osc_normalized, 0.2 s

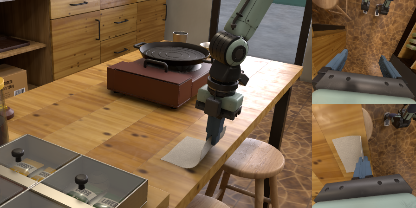R 168 -417 808, -2 -6 -100, 2 100 -6, 2. L 358 -62 961, 0 0 -100, 0 100 0, 94. Camera 979 -118 1250, -80 -46 -39, -51 86 5

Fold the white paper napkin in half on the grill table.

[-0.005, -0.042, 0.015, 0.280, 0.002, 0.009, 1.00, 0.000, 0.000, 0.000, 0.000, 0.000, 0.000, -1.00]
